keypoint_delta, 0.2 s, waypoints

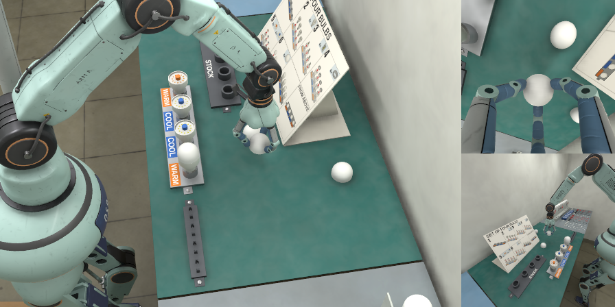R 48 1159 957, 0 100 -1, 99 0 16, 45, tips 0 -30 146, 26 15 146, -27 16 146. Base. Camera 1265, -2 78 62, 100 2 0

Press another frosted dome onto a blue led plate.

R453488517512500502483500498t500509497i489493496m511493496
